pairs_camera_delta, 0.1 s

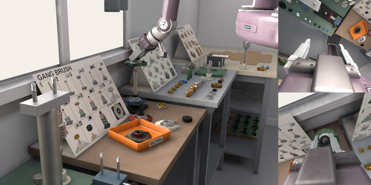R -17 -159 1378, -60 55 58, 55 -23 80, 37. L -44 -174 601, -1 96 29, 11 -29 95, 94. Base. Camera 497, 1 -96 -29

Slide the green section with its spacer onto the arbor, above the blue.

R: position x=+0 y=+1 z=+0 grip=-10 | L: position x=+0 y=+0 z=+0 | base forward=+0 left=+0 turn_left=+0.0
